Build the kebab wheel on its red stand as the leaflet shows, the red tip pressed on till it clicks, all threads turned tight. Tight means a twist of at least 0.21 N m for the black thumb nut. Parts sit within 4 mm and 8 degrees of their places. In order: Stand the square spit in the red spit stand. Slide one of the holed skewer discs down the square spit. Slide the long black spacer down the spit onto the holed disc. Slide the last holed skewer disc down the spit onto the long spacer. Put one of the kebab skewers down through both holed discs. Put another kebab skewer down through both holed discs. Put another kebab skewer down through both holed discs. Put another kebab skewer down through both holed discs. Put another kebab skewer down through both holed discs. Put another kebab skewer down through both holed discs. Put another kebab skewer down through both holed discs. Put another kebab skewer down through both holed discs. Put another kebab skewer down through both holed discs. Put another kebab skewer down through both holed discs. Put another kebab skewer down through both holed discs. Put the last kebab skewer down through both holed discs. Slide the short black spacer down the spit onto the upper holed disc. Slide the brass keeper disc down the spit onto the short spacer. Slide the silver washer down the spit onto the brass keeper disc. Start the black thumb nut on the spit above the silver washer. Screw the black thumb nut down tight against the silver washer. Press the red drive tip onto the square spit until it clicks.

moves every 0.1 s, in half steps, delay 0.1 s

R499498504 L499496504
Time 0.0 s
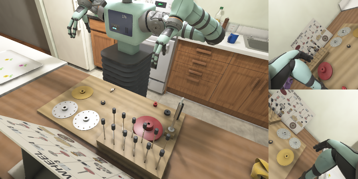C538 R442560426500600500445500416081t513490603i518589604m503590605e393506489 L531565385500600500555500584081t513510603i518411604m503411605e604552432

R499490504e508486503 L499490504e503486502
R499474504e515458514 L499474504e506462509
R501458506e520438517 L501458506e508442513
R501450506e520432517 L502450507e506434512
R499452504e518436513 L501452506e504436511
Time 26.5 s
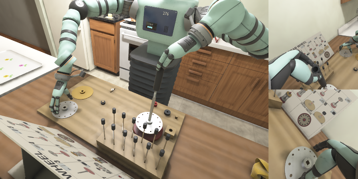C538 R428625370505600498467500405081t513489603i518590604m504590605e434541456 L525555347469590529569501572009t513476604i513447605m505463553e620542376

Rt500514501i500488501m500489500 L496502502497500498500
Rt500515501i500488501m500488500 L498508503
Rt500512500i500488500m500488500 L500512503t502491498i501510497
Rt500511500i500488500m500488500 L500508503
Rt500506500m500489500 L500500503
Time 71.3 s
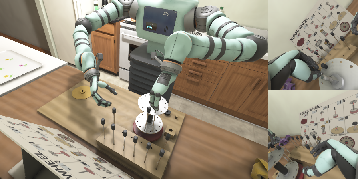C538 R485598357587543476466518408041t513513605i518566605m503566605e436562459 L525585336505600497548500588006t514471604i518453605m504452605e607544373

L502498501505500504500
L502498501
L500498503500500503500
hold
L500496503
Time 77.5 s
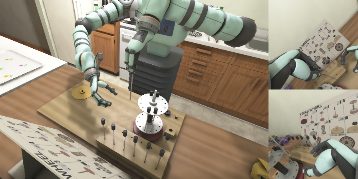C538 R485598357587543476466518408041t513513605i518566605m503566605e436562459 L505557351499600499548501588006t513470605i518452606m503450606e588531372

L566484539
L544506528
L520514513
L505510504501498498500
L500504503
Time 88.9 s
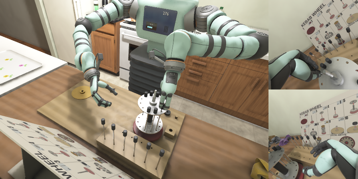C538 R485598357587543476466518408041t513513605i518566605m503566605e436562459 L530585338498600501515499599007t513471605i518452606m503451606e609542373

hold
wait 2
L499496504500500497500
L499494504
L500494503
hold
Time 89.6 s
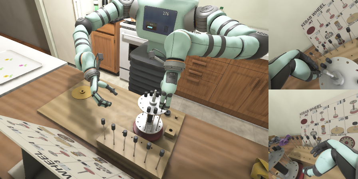C538 R485598357587543476466518408041t513513605i518566605m503566605e436562459 L530584338499600501515499599007t513471605i518452606m503451606e609542373

hold
L500512503
L500528503
L500520503
L500504503
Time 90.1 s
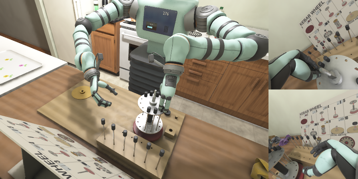C538 R485598357587543476466518408041t513513605i518566605m503566605e436562459 L530588338499600501515499599007t513471605i518452606m503451606e609544373

hold
hold
L500498503t500498499
Lt500499500i500501500m500501500
Lt500501500i500499500m500499500
Lt500501500i500498500m500498500
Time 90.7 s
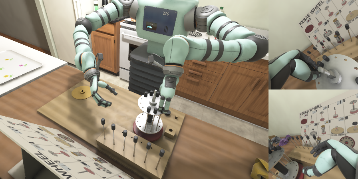C538 R485598357587543476466518408041t513513605i518566605m503566605e436562459 L530589338499600501515499599008t513471605i518452606m503451606e609544373

Lt500502500i500497500m500498500
L500494503t500503500i500497500m500497500
L500484503t500505500i500494500m500495500
L498474499t500505500i500494500m500495500
L480468480498502499500
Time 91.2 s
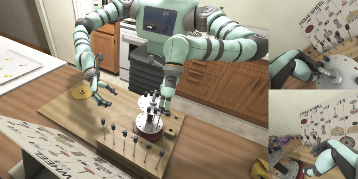C538 R485598357587543476466518408041t513513605i518566605m503566605e436562459 L530588338499600501515499599015t512475605i518448606m503447606e609544373

L460472457498504499500
L443488439498506499500
L436504429498508499500
L434510425498508499500
L437514430497506500500
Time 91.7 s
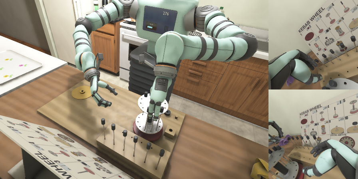C538 R485598357587543476466518408041t513513605i518566605m503566605e436562459 L519584325500600501520499598022t512478605i518443606m503444606e595544372

L456522452497504500500
L475530474496504499500
L491526488
L500518497
L500510503499500502500
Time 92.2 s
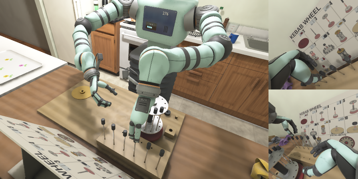C538 R485598357587543476466518408041t513513605i518566605m503566605e436562459 L508591313501600500524500597022t512478605i518443606m503443606e578547374

hold
hold
hold
L502508504t500493500i500507500m500506500
L502518504499500502500
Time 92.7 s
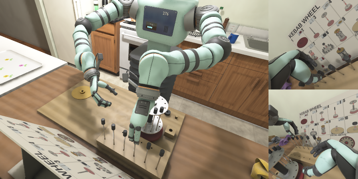C538 R485598357587543476466518408041t513513605i518566605m503566605e436562459 L508592313501600500524500597022t512478605i518443606m503443606e578548374

L502520504t500493499i500507499m500507499
L502514504t500494499i500507499m500507499
L502504501t500495500i500506500m500506500
Lt500499500i500501500m500501500
L500498503t500497499i500500499m500500499
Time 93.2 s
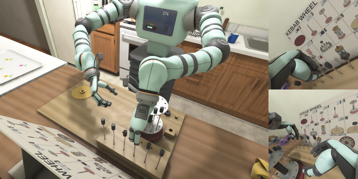C538 R485598357587543476466518408041t513513605i518566605m503566605e436562459 L508597313500600499524501597007t512471605i518452606m503452606e578550374

hold
hold
L503494502
L502482504
L502464504
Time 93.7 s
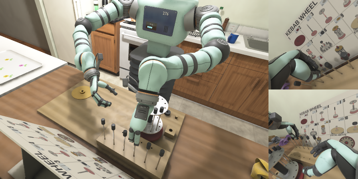C538 R485598357587543476466518408041t513513605i518566605m503566605e436562459 L508597313500600499524501597007t513471605i518451605m503451605e578550374

L500446503
L500434507
L496422522500498500500
L493416540500496500500e499456494
L486420555500494500500
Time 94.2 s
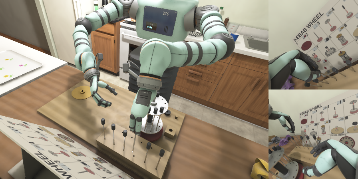C538 R485598357587543476466518408041t513513605i518566605m503566605e436562459 L507582315500600499523501597007t513471605i518451605m503451606e580544373

L483424565501492498500
L486428572503492500500
L492432574502492501500
L507438578500490500500
L521446581501490498500
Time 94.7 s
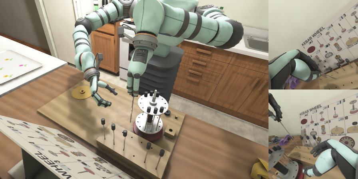C538 R485598357587543476466518408041t513513605i518566605m503566605e436562459 L504561334499600499515501599007t513471605i518451605m503451606e582531373

L536454582503490500500
L542466577501490498500
L535490559501492498500
L523512540503494500500
L510516520
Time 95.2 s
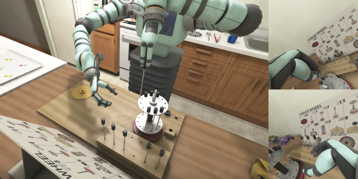C538 R485598357587543476466518408041t513513605i518566605m503566605e436562459 L513553351499600498508502600007t513471605i518451605m503451606e589523373

L502510507
L500504503
L500500503501500498500
hold
hold
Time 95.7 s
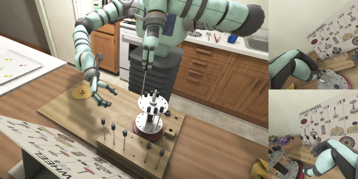C538 R485598357587543476466518408041t513513605i518566605m503566605e436562459 L514556353500600500506500600007t513471605i518451605m503451606e590523373

hold
L502498501
L499502502500500497500
L499510502
L500514503
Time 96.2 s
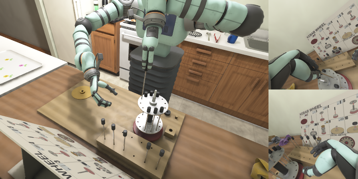C538 R485598357587543476466518408041t513513605i518566605m503566605e436562459 L514557353501600500507500600007t513471605i518451605m503451606e589523373

L503510502
hold
L500496503500500500500
L500496503
L500502503
L502526501
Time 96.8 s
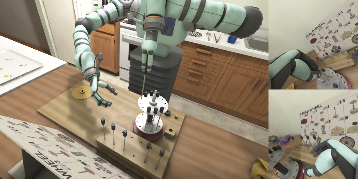C538 R485598357587543476466518408041t513513605i518566605m503566605e436562459 L514559353502600500507500600007t513471605i518451605m503451606e589524373

L502556501501500498500
L500578503
L500586503
L500576503
L502558504
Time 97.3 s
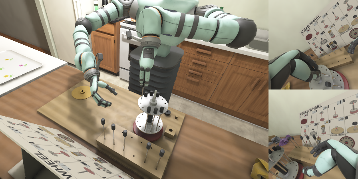C538 R485598357587543476466518408041t513513605i518566605m503566605e436562459 L514576353502600501506499600007t513471605i518451605m503451606e589533372

L502532504
hold
hold
hold
L502514501
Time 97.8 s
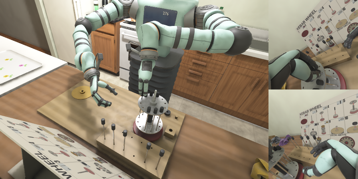C538 R485598357587543476466518408041t513513605i518566605m503566605e436562459 L514584353502600501507499600007t513471605i518451605m503451606e589539372

L502528501
L500520503
hold
hold
hold
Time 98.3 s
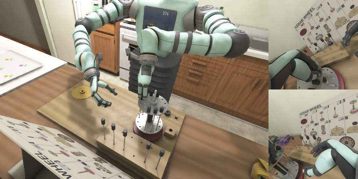C538 R485598357587543476466518408041t513513605i518566605m503566605e436562459 L514589353502600501506499600007t513471605i518451605m503451606e589541372

L502498501t500499500
Lt500501500i500501500m500501500
L500498503i500499500m500499500
L500498503t500502500i500498500m500498500
Lt500502500i500497500m500497500
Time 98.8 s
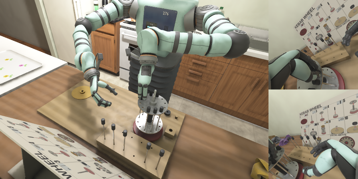C538 R485598357587543476466518408041t513513605i518566605m503566605e436562459 L514589353502600501506499600009t513472605i518451605m503450606e589541372

L500494503t500503500i500496500m500496500
L500484503t500505500i500494500m500494500
L501474498
L494468478499500502500
L484470455
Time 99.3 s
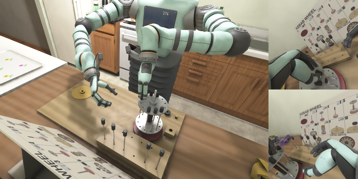C538 R485598357587543476466518408041t513513605i518566605m503566605e436562459 L513586352502600501507499600021t512477605i518444605m503444606e589540372

L477484435
L471498423499500502500
L469506419
L469508419498500503500
L470508420
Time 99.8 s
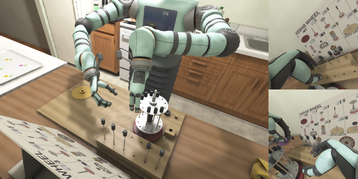C538 R485598357587543476466518408041t513513605i518566605m503566605e436562459 L505584332501600501506499600022t512478605i518444605m503443606e581541373

L474510428
L482520451
L490528473498500503500
L497526490
L501518498
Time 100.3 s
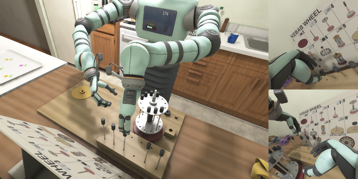C538 R485598357587543476466518408041t513513605i518566605m503566605e436562459 L500590318500600501506499600022t512478605i518444605m503443606e568544376

L503508502
L502500504
hold
hold
L500510503t500496500i500502500m501504500
L500520503498502499500t500494500i500504500m501506500
